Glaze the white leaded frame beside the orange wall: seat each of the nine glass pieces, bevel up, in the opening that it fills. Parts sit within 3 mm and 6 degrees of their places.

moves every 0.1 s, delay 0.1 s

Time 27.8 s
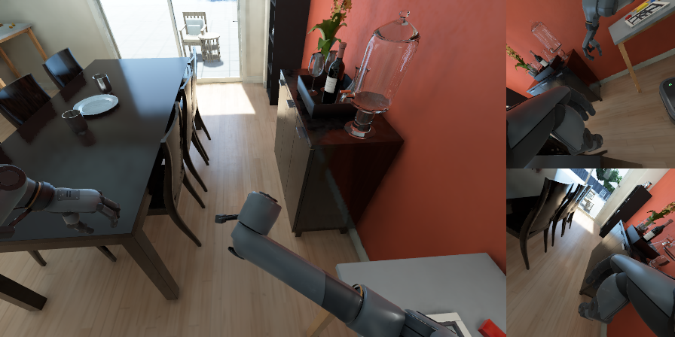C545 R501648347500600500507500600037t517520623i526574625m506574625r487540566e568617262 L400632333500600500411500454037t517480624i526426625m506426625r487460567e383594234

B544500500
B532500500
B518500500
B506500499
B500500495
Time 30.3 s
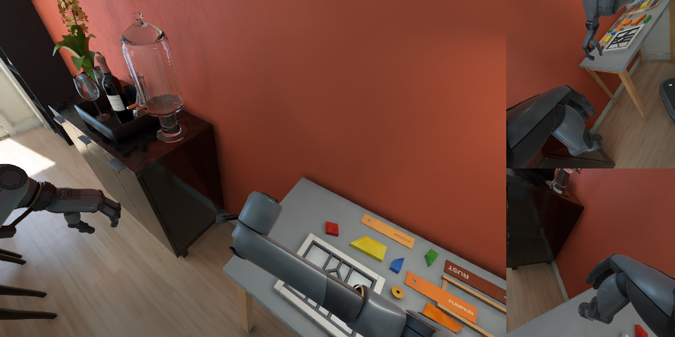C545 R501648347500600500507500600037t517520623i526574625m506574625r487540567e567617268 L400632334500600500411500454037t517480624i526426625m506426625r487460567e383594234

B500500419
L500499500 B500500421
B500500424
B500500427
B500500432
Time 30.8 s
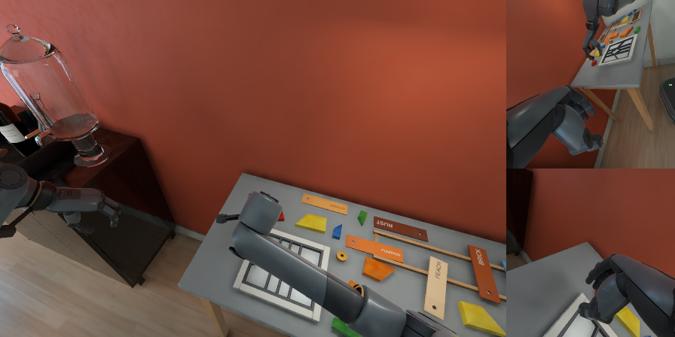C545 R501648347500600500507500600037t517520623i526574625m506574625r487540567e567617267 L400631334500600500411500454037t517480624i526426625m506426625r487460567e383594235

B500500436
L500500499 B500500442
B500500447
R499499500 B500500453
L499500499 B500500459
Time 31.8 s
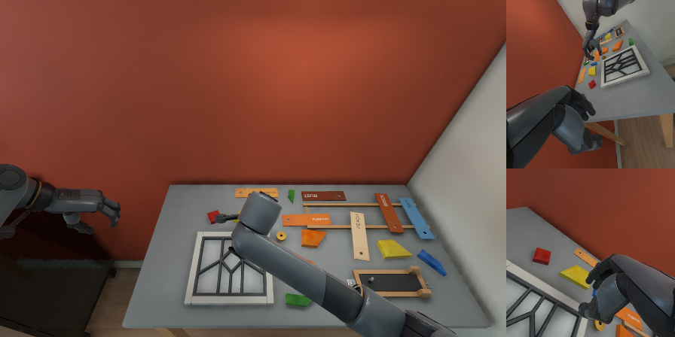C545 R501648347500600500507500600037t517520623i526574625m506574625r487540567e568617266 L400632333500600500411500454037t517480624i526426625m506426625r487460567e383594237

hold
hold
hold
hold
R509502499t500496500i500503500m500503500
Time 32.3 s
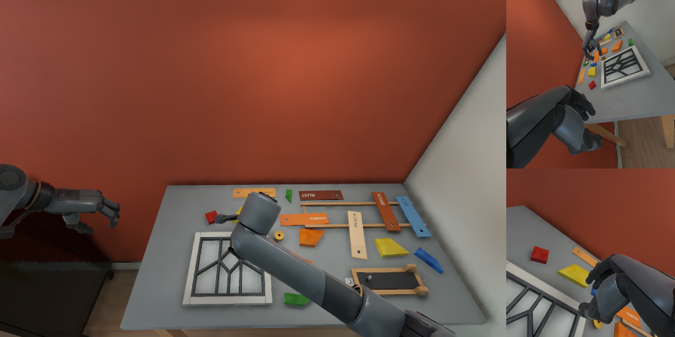C544 R501648347500600500507500600037t517520623i526574625m506574625r487540567e568617266 L400632333500600500411500454037t517480624i526426625m506426625r487460567e384594238

R519503499500501500500t500491500i501509500m500509500
R532505498t500487500i501513500m500513500
R544506497500502500500
R552505496500503500500
R555503496500503500500e535494478
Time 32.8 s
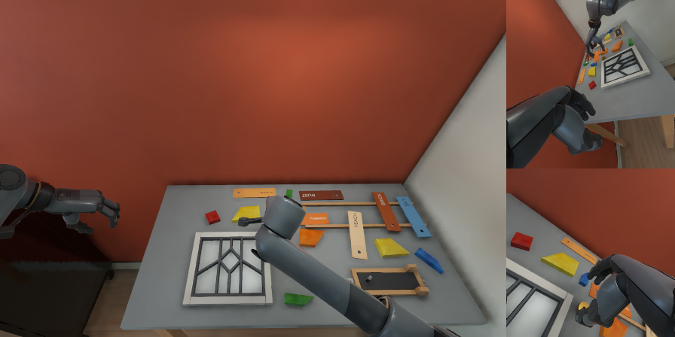C545 R517650346500600500509500600062t517508623i527586625m506586625r487540567e577617260 L400632333500600500411500454037t517480624i526426625m506426625r487460567e384594237

R554506496t500499500e534492478
R550511496500502500500e529492477
R539514497
R526513498
R513507499500501499500
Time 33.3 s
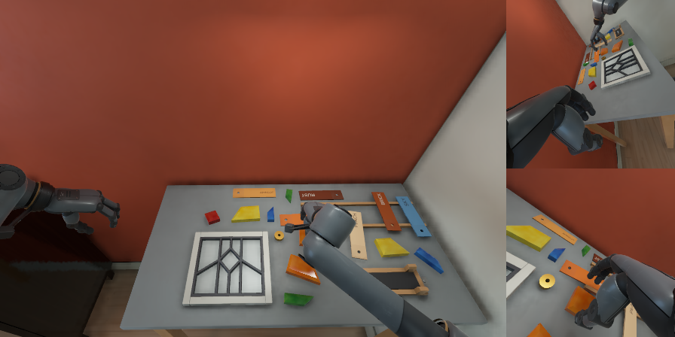C544 R542655344499600500512500599064t517506623i527587625m506587625r487540567e593614248 L400631333500600500411500454037t517480624i526426625m506426625r487460567e383594238

hold
R500500500
hold
R500501500t500504500i500497500m500497500
R501508500499500500500t500506500i499495500m500495500
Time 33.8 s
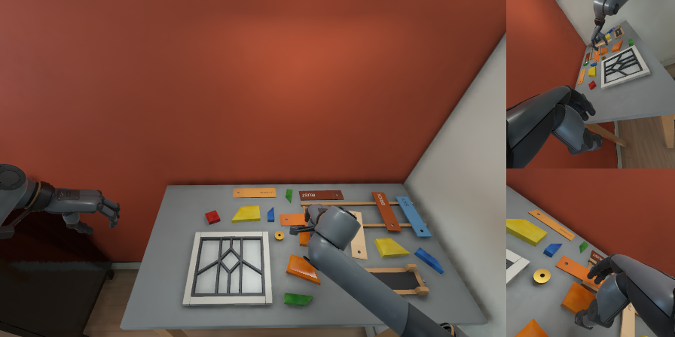C545 R544656344500600500513500599064t517506623i527587625m506587625r487540567e594613246 L400632333500600500411500454037t517480624i526426625m506426625r487460567e384594237

R502515500i499495500m500495500
R502517499t500505500i500495500m500495500
R502516499t500504500i500495500m500495500
R501511499t500504500i500495500m500495500
Rt500499500i500495500m500495500
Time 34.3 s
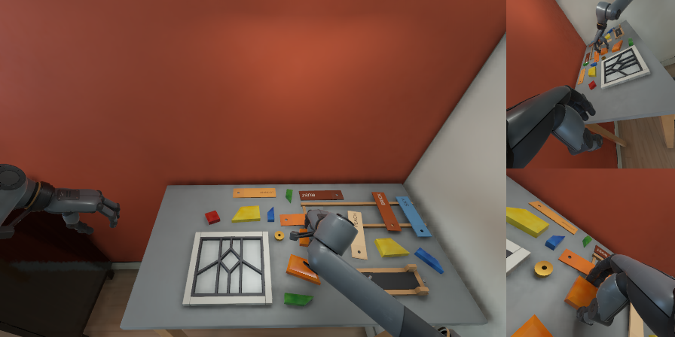C544 R545664344500600500513500599050t517513623i526579625m506579625r487540567e593614245 L400631333500600500411500454037t517480624i526426625m506426625r487460567e383594237

R500504499t500503500i500499500m500499500
Rt501509500i500496500m500497499r500500498 L501500501
Rt501516498i500495499m500495498r500500497
R501502500t501517498
R500502500i499493499m500493499r500500497 L499500500
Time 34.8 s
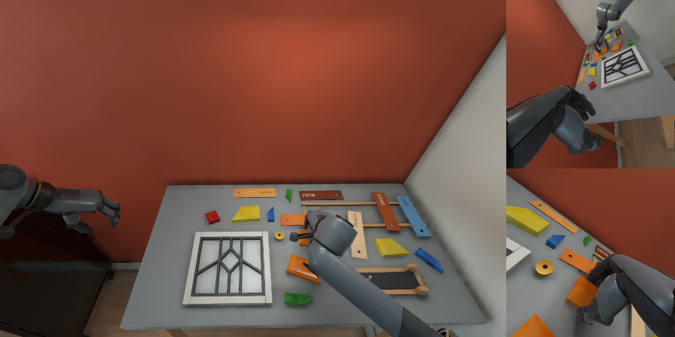C544 R545664344500600500513500599048t517514624i526578624m506578624r487541564e593614245 L400631333500600500411500454037t517480624i526426625m506426625r487460567e383594238

Rr500500497
hold
Rr500500497
R500501500
R500496500
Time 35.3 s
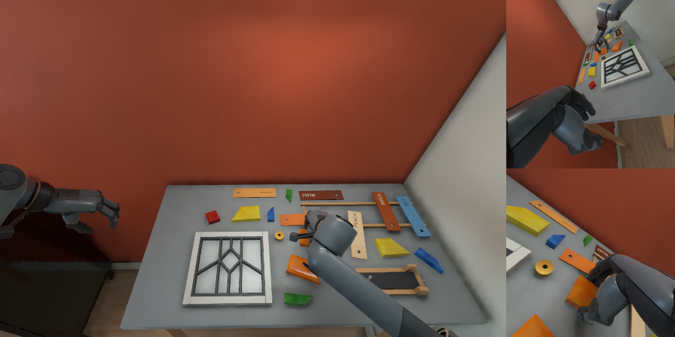C544 R545664344500600500513500599048t516514623i526578624m506578625r487541560e593614245 L400631333500600500411500454037t517480624i526426625m506426625r487460567e383594238

R500489500r500501498
R496479498500496500500
R491474493500490500500
R485474489500483500500t502515498r500501498e516488503
R479478485500477500500e518486504
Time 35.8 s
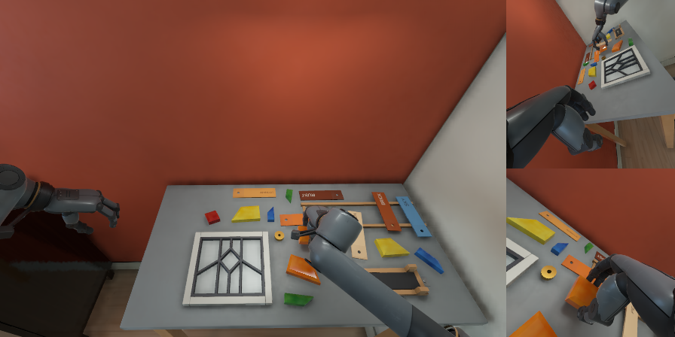C545 R542655341500600500503500600048t516514623i526578624m506578625r487542558e595613245 L400631333500600500411500454037t517480624i526426625m506426625r487460567e383594237

R475483482500473500500e517486504 L501500500
R473488480500472500500e515486504
R472493480500471501500
R472498480500470501500 L500500500
R472499480500470501500
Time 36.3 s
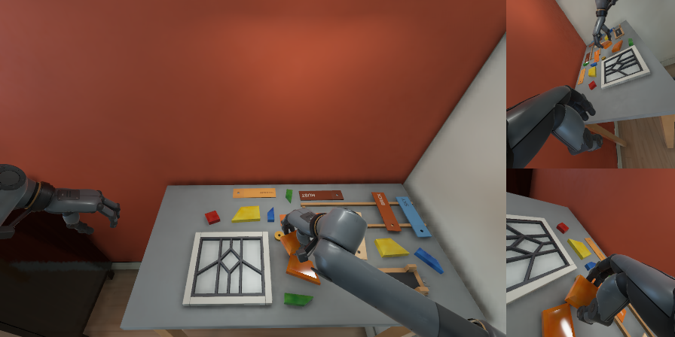C544 R528649332501600500453500588048t517514623i526578624m506578625r486542556e604606247 L400632333500600500411500454037t517480624i526426625m506426625r487460567e383594237

R472499481500470501500
R471500481500470500500
R471500481500470500500
R471501480499470501500
R472504480499470501500
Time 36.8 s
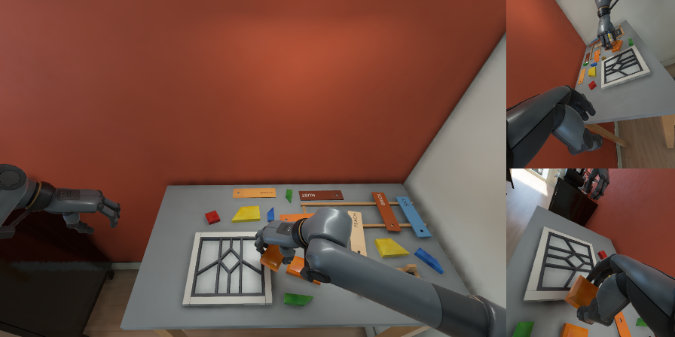C545 R514649322501600501416500554048t517514623i526578624m506578625r486542556e606599257 L400632333500600500411500454037t517480624i526426625m506426625r487460567e383594238

R473508481500472501500
R475512483500474500500
R480513487499479500500
R487511491499486501500
R494507495500493501500 L500500499
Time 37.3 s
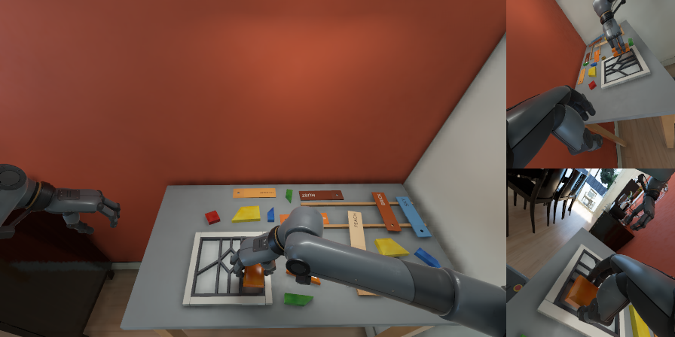C545 R500655312500600500400500504048t517514623i526578624m506578625r486542556e601597269 L400632333500600500411500454037t517480624i526426625m506426625r487460567e384594237

hold
L501499500
hold
R500500500
R500504500
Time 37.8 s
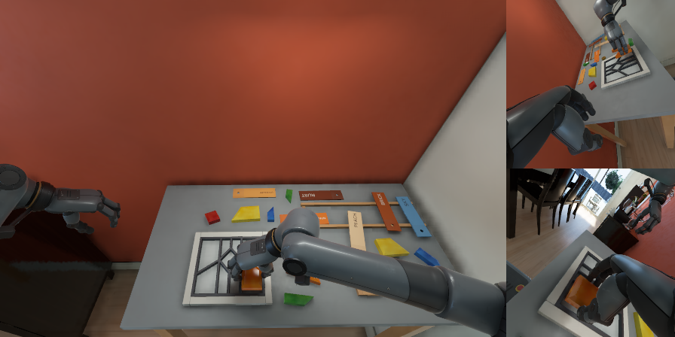C545 R499656311500600500400500501048t517514623i526578624m506578625r486542556e600597270 L400632333500600500411500454037t517480624i526426625m506426625r487460567e383594238

R500509500500499500500 L499500499
R500511499
R500510500
R500507500
R500504500
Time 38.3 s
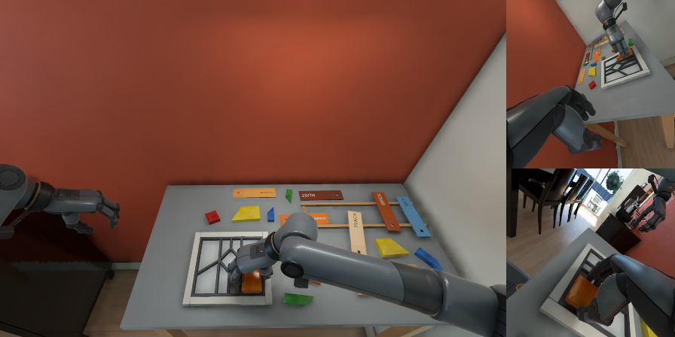C545 R499661311500600500400500500048t517514623i526578624m506578625r486542556e599599270 L400632333500600500411500454037t517480624i526426625m506426625r487460567e383594237

hold
R500500500
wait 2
Rt501512499i500494500m500494499
Rt500504500i500498500m500498500
Rt500499500i500501500m500501500
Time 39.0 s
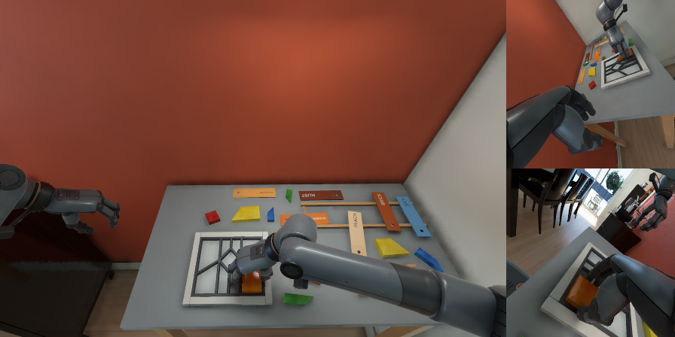C545 R499662311500600500400500500048t517514624i526578625m506578625r486542556e598599270 L400632333500600500411500454037t517480624i526426625m506426625r487460567e383594237

Rt500499500m500501500
Rt500498500i500502500m500502500
R500499500t500498500i500503500m500502500
Rt500496500i500505500m500505500r500499502
Rt500497500r500499505
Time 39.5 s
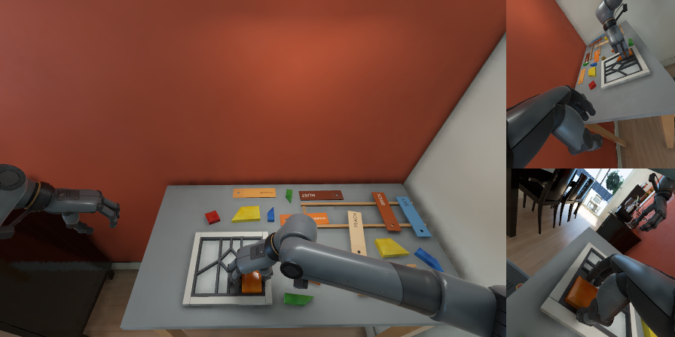C544 R499662311500600500400500500054t517511624i527581625m506581625r486542556e598599270 L400632333500600500411500454037t517480624i526426625m506426625r487460567e383594237

Rr500499505
R500496499t500506500i500495500m500495500r500499509
R500489499t500506500
R506482501500503500500m500494500
R515477502500508500500t500504500i500495500m500495499r500500501
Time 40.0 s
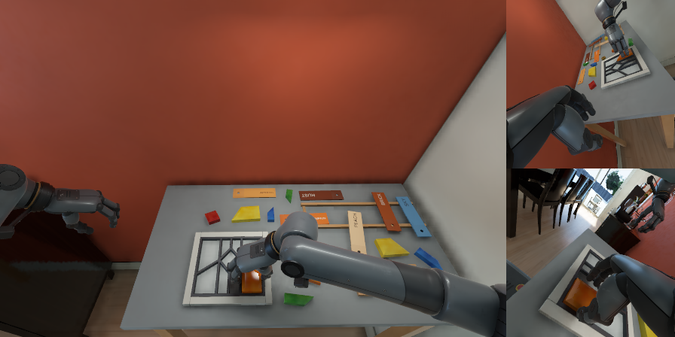C545 R499659311500600500400500500050t517513624i527580625m506580625r487540566e599598270 L400632333500600500411500454037t517480624i526426625m506426625r487460567e383594237

R528479503500515500500t500504500 L501500500
R543487505500523500500i500498500
R554494506500529500500t500501500i500499500
R560498506500532500500t500502500i500498500m500498500 L501499500
R563500507500534500500t500501500i500499500m500500501
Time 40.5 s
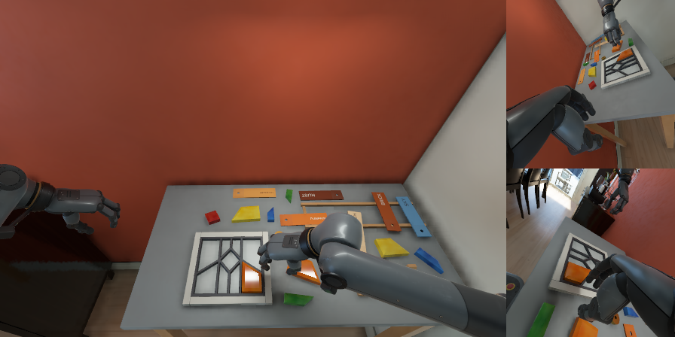C545 R520651314499600500408499539042t517517624i526576625m506576624r487540567e612592256 L400632333500600500411500454037t517480624i526426625m506426625r487460567e383594238

R563501507499534499500 L499500499
R563502507499534499500i500501500m500501500
R563502508500535499500 L500500500
R564501508500535499500
R565501507500535499500
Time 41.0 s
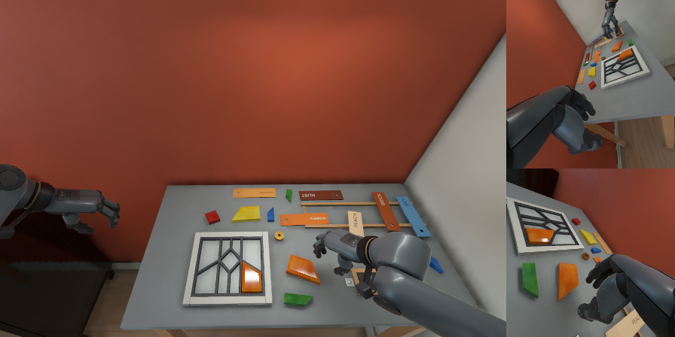C544 R553651318499600500450500586041t517518624i526576625m506576625r487540567e621584231 L400632333500600500411500454037t517480624i526426625m506426625r487460567e383594237

R565502507500535499500
R564502508500535499500
R564501508500535499500
R565502507500535499500
R565502507499536499500
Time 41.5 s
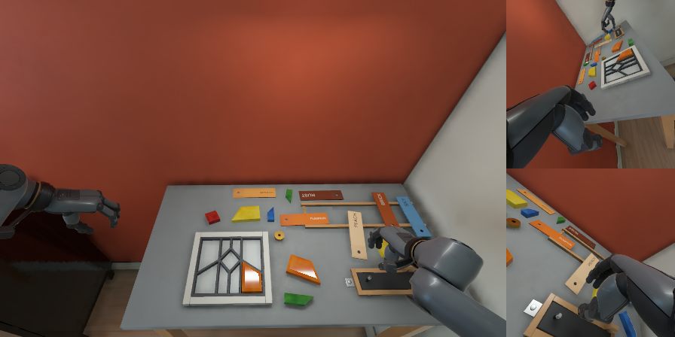C544 R588650322499600500512500599041t517518624i526576625m506576625r487540567e619585216 L400632333500600500411500454037t517480624i526426625m506426625r487460567e383594238

R565502507499536499500
R563505506500534499500
R560511506500533500500
R551515506500528500500
R536515505499521499500e494513515
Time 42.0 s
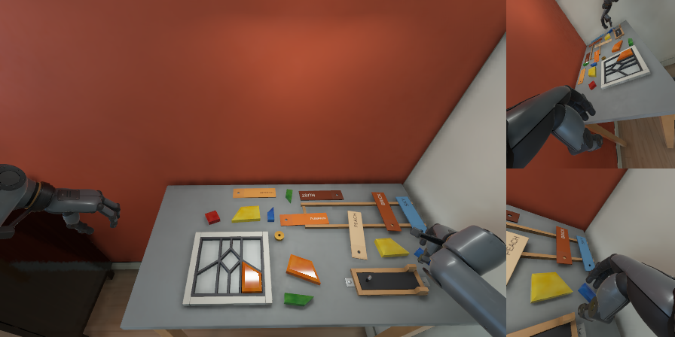C544 R621653325499600500568500573041t517518624i526576625m506576625r487540567e614594216 L400632333500600500411500454037t517480624i526426625m506426625r487460567e383594238

R521512502499513499500
R509506501
hold
hold
hold
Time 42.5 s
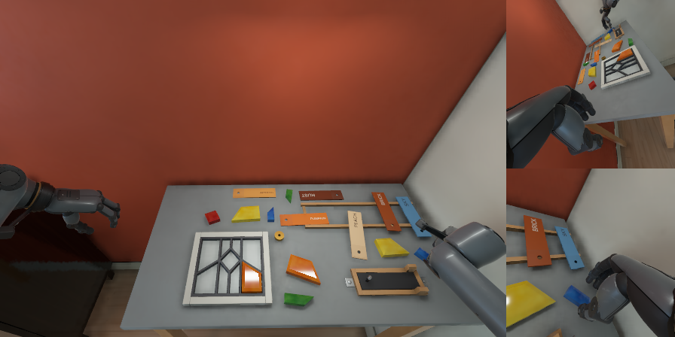C544 R629657326500600500579500562041t517518624i526576625m506576625r487540567e612598220 L400632333500600500411500454037t517480624i526426625m506426625r487460567e383594237

R500508501t500505500i500495500m500495500
R500515501500499499500
R500517500t500505500i500495500m500495500
R499515500t500505500i500495500m500495500
R500510500t500504500i500495500m500495500
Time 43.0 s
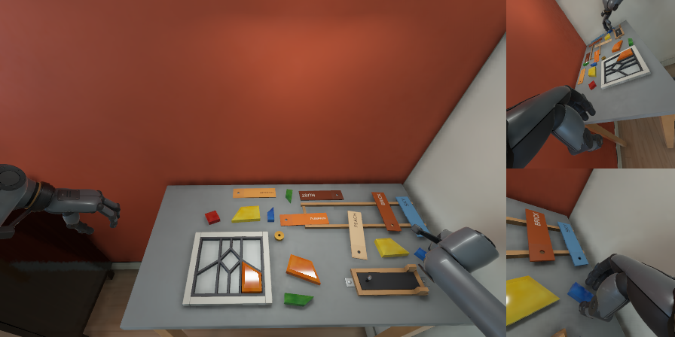C545 R629663327501600500578500562031t517523624i526570625m506571625r487540567e611599221 L400632333500600500411500454037t517480624i526426625m506426625r487460567e383594237

R500505500t500505500i500495500m500495500
Rt500504500i499495500m500495500
Rt500505500i499495500m500495500
Rt500500499i500497500m500495500
Rt500505498i500498499m500498499r500500499
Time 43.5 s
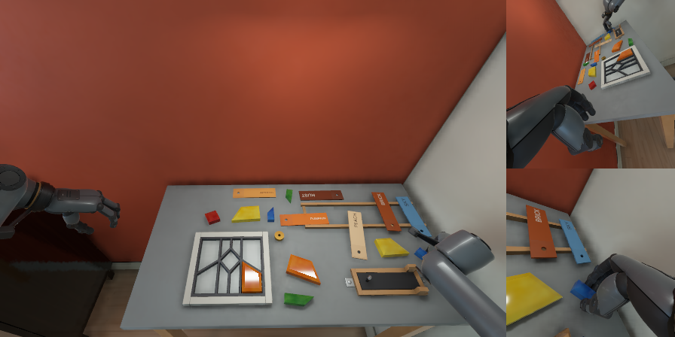C544 R629665327501600500578499562020t517528624i525564625m506564625r487540567e610601222 L400632333500600500411500454037t517480624i526426625m506426625r487460567e383594237

Rt501512497i500496498m500497498r500500497
Rt502517496i500494498m500496497
Rm500495497r500500497
Ri499492498m500493497r500500497
R500499500r500500497
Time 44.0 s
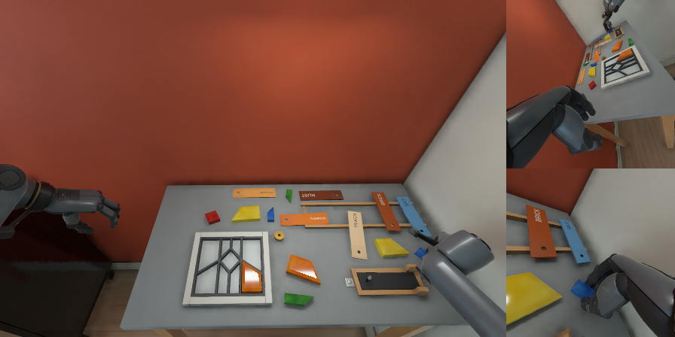C545 R629665327501600500578500562018t517530623i525564625m506564624r487540564e610601221 L400632333500600500411500454037t517480624i526426625m506426625r487460567e383594237

R500494500r500500497
R498487500
R491480501500496500500t501513496r500501497
R481475503500490501500e509487496
R466475506499482501500e511485497
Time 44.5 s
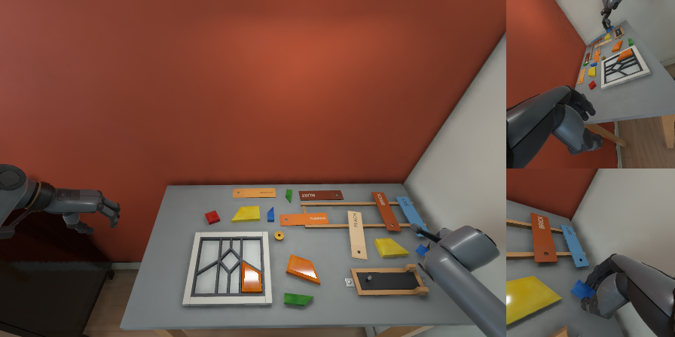C545 R626659327501600500575500566018t517530623i525564625m506564624r487541559e611599220 L400632333500600500411500454037t517480624i526426625m506426625r487460567e383594237

R454478507499476501500r500501498e510486500
R445484506498472502500e509488502
R440489505498470502500e508489507
R438494504498469501500e507492511
R438498503498469501500e506494515
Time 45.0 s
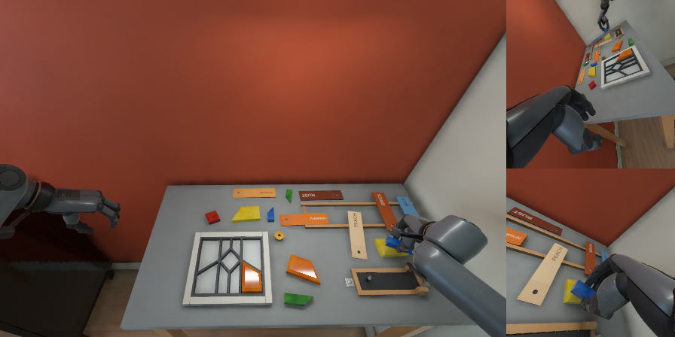C544 R599650330500600497536503593018t516529623i525564625m506564624r487542557e616592221 L400632333500600500411500454037t517480624i526426625m506426625r487460567e383594237

R438500501498468501500
R437500500498468502500
R437499498498469501500
R437499496498469500500
R437499494498468500500
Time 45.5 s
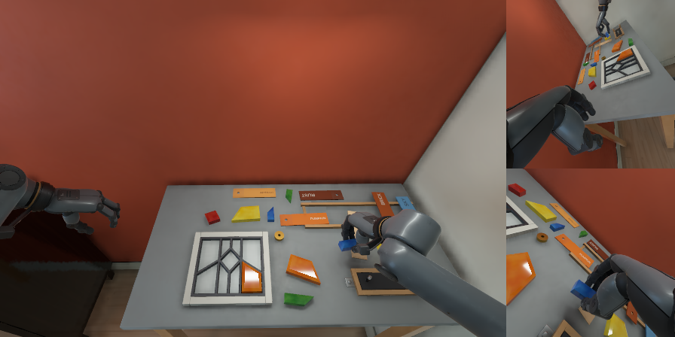C545 R565649330502600493478508597018t516529623i525564625m506564624r487542557e618591232 L400631333500600500411500454037t517480624i526426625m506426625r487460567e383594237

R437500493498468500500
R436500491498469500500
R436499489498469500500
R436499487498468499500
R436500486498468499500
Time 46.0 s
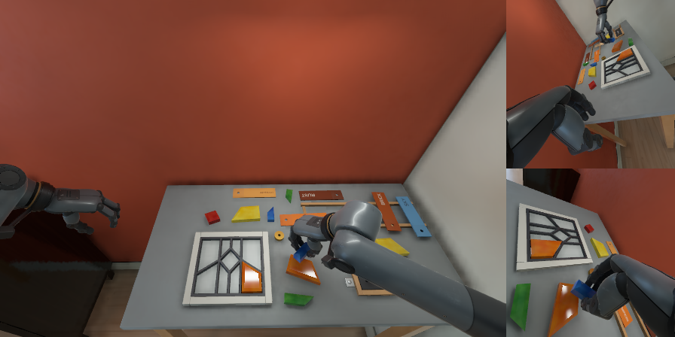C545 R535649325508599492432511572018t516529623i525564625m506564624r487542557e612595250 L400631333500600500411500454037t517480624i526426625m506426625r487460567e383594237

R437502484498469499500
R437506482499469499500
R439510480500470498500
R444512480500473498500
R457513484499479499500
